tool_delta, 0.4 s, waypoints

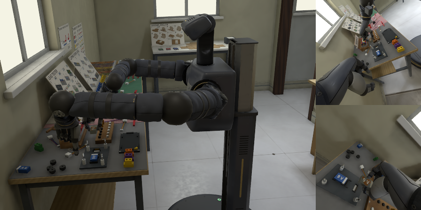R -295 537 1189, 0 100 0, -100 0 -7, 10, tips 15 29 124, 15 65 125, 7 44 66, -10 40 58, -21 40 53. L -289 475 897, 0 100 0, 29 0 -96, 19, tips 15 -24 124, 15 -71 125, 7 -43 74, -10 -40 66, -21 -39 60. Base. Camera 659, -1 35 94, 100 4 0

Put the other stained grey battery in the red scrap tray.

R391509470500500501490t501513496i502486495m500500498r500502498l500501498 L500500500500500500499t500500500i500501500m500500500r500499499l500500500 B500500500
